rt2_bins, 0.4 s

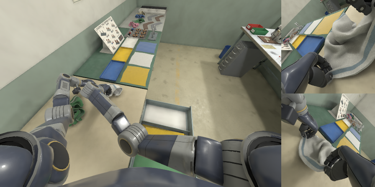R 494 265 902, 0 0 -100, 100 5 0, 2, tips 15 40 123, 21 57 125, 4 56 125, -13 52 122, -28 53 109. L 607 413 816, 1 0 -100, -71 70 -1, 2, tips 16 -40 122, 22 -58 125, 4 -57 123, -12 -54 122, -27 -56 109. Base. Head 0 54. Camera 106 2 1472, 58 0 -81, 0 -100 0

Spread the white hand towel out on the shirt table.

0 128 128 128 128 128 128 255 128 128 128 128 128 128 128 128 128 128 128 128 128 128 128 129 128 130 128 127 128 255 128 126 128 128 129 128 128 130 128 128 130 128 128 130 128 128 128 128 128 128
